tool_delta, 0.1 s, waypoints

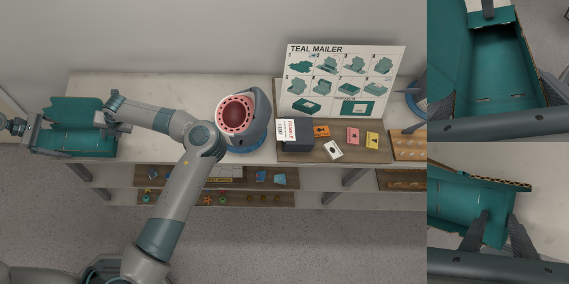R -386 1170 567, -33 94 7, 94 34 -2, 39. L -551 1211 568, 82 57 -2, -2 1 -100, 120. Base. Camera 1230, 0 91 42, 100 0 0

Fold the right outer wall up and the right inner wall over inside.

R498505524467500498499 L499500502500500500490 B500500500
